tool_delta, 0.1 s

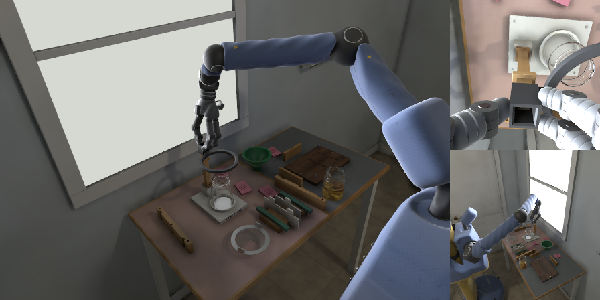R -124 615 1042, -17 97 -20, 66 -4 -75, 25, tips 0 -24 176, 15 23 178, -15 23 178. Base. Camera 880, -4 53 85, 100 7 0

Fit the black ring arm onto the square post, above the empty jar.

R503499513500500500485t500520493i500483494m500482494 B500500500
